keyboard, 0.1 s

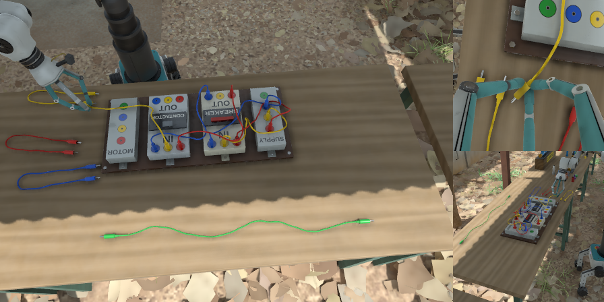R -469 835 573, 30 95 -9, -29 0 -96, 6, tips 0 -13 199, 6 5 198, -6 5 198. Base. Camera 876, -2 90 44, 100 2 0

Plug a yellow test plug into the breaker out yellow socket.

> d10 r22 w1 q2 l2 x6
